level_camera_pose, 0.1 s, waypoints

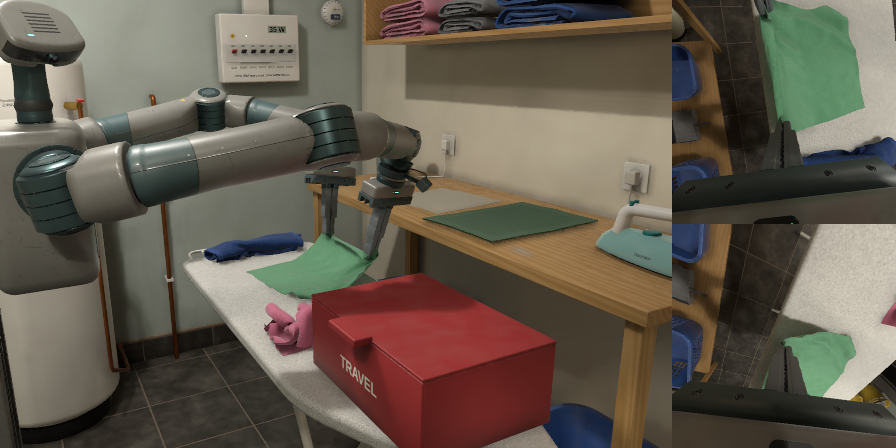R 75 411 1328, -25 96 12, -74 -10 -66, 2. L -27 414 1516, -6 97 -24, -88 -17 -45, 2. Base. Camera 1369, 0 25 97, 100 2 0
R519603582475596512426490434002 L493604629494597476412483455002 B500500500

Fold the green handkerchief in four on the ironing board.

R525606585475596511426489434000 L499607632493597476413482454001
